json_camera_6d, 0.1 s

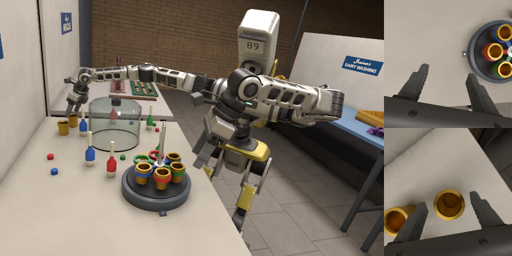R -610 -82 1212, -49 79 38, 11 -37 92, 68. L 15 71 602, -49 81 33, -3 -39 92, 60. Base. Camera 571, 16 -91 -39
{"right": {"position": [-0.610, -0.082, 1.212], "rotation": [-0.867, -0.488, -0.098, 0.107, -0.374, 0.921], "gripper": 0.068}, "left": {"position": [0.015, 0.071, 0.602], "rotation": [-0.871, -0.439, -0.219, -0.032, -0.394, 0.918], "gripper": 0.060}, "base": [0.000, 0.000, 0.000]}

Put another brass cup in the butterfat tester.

{"right": {"position": [-0.612, -0.072, 1.216], "rotation": [-0.867, -0.489, -0.098, 0.106, -0.373, 0.922], "gripper": 0.068}, "left": {"position": [0.015, 0.071, 0.602], "rotation": [-0.871, -0.439, -0.219, -0.032, -0.394, 0.918], "gripper": 0.060}, "base": [0.000, 0.000, 0.000]}
